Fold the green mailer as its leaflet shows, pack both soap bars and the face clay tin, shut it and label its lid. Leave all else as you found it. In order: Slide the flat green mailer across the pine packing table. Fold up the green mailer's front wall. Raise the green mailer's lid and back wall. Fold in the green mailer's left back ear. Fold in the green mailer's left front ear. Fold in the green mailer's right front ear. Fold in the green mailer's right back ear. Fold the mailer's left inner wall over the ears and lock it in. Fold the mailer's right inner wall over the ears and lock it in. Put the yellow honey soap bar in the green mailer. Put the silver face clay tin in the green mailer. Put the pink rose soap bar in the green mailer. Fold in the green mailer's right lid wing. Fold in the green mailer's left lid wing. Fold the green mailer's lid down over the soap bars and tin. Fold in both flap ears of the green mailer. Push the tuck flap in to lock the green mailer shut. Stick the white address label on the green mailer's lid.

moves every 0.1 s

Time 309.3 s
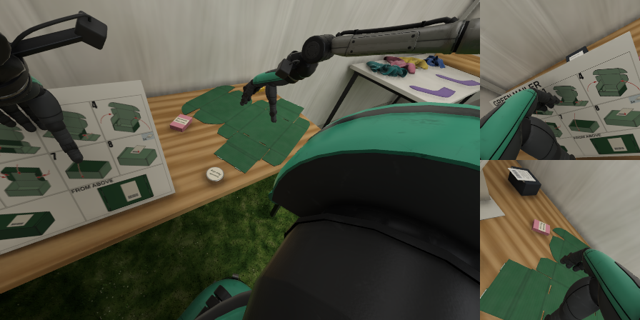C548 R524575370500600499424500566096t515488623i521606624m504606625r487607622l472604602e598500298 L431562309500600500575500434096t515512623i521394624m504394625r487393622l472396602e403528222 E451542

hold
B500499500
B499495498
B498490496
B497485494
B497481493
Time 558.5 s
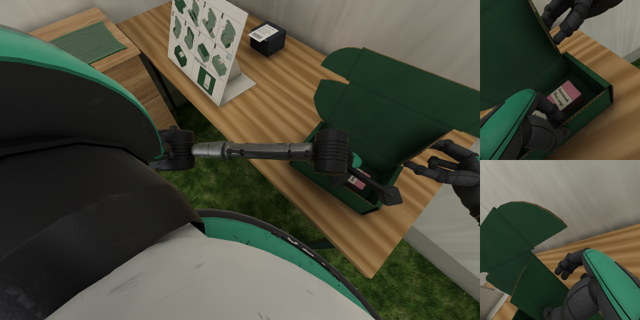C563 R598596299429527565567499574052t516510624i524577625m507576625r490541566l479540558e619519202 L558617291502599483422491438000t516461624i524448626m508450623r490457556l478458551e458591304 E535559

R523499470494500494500e496483476
R526498464493500493500t500504500
R525499466493500493500t500502500
R516498479496499495500
R506500492
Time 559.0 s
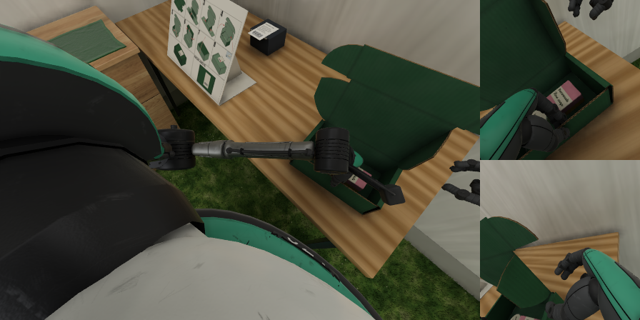C563 R609595284432540562567499574045t515517624i524577625m507576625r490541566l479539559e616510190 L558616291502599483422491438000t516461624i524448626m508450623r490457556l478458551e458591304 E535559

hold
hold
hold
hold
R502501501
hold
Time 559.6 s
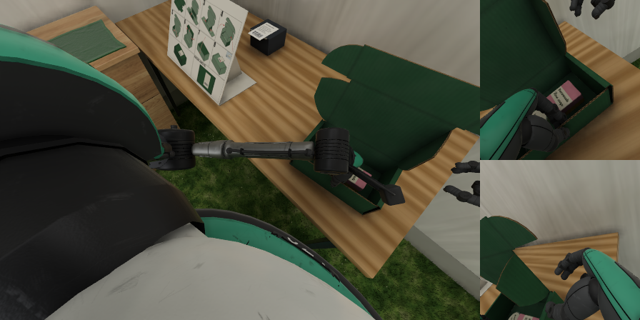C563 R609595284432541561566499575045t515517624i524577625m507576625r490541566l479539559e616509190 L558616291502599483422491438000t516461624i524448626m508450623r490457556l478458551e458591304 E535559

hold
hold
R499502517503501504500
R497504531506501507500e507519521
R490509528505501506500e506518523 L499509499
R482511519
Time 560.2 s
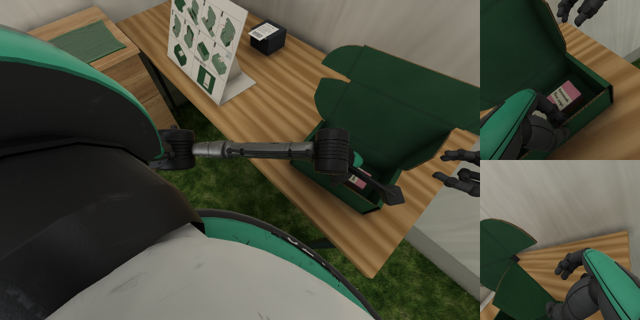C563 R607597292430533564567499574045t515517624i524577625m507577625r490541566l479539559e618515197 L558616291502599483422491438000t516461624i524448626m508450623r490457556l478458551e458591304 E535559

R477505513502500503500
R476496512504500504500
R480494513504500503500
R485496514502500502500t500503500i500498500m500497500
R490497513t500508500i500492500m500491500e500498511
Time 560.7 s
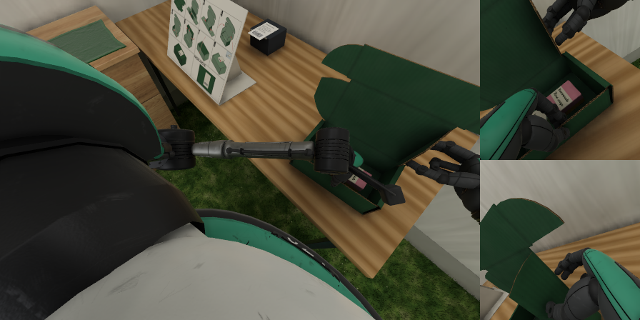C563 R596596299429526565567499574044t515517624i524576625m507576625r490541566l479539559e619519201 L558616291502599483422491438000t516461624i524448626m508450623r490457556l478458551e458591304 E535559

R493498511t500512500i500488500m500488500e499496513
R496499508t501512500i500488500m500487500e499495512
R498499506t501503500i500501500m500499500e498494513
R498501505t502512496i499497498m499496497r500500499l500500499
R499500505t503525490i498490496m499490494r500500497l501500497
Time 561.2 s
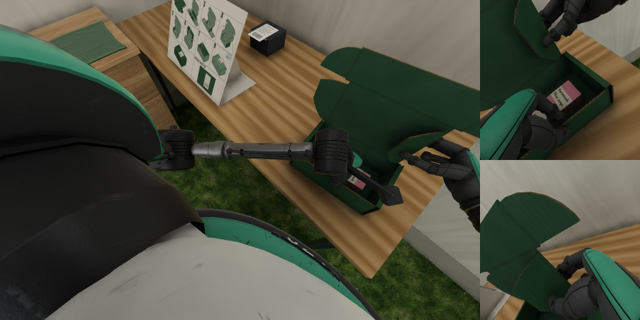C563 R594596303429526565567499574023t514528624i524567625m506566625r490541566l479539559e618518207 L558617291502599483422491438000t516461624i524448626m508450623r490457556l478458551e458591304 E535559

R499501505t503521492i499490497m499490495
R499500504t502516494i499489497m500488496r500500497l501501497
R499500504t501510497i499491498m500490497r499500497l500500498
R499500504t501511497i499491498m500490498l500500498
R498500505t501514495i499491498m499490497r500500497l500501498
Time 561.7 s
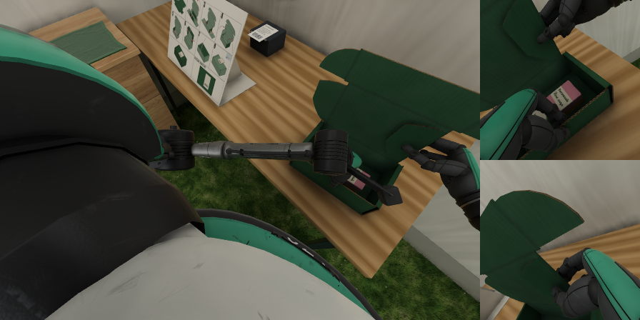C563 R594596305429526565567499574001t516540621i522557623m506557622r490541561l479539555e618518209 L558617291502599483422491438000t516461624i524448626m508450623r490457556l478458551e457591304 E535559

R497500506t501518493i499490497m499489496 L499510499
R496501507t501520491i499489496m499488495r500501498l500501498 L499509499
R496501507t502521491i498488496m499487495
R496501506t502523490i498488495m499486494r500501498l500501499
R496501505i498487495l500501499
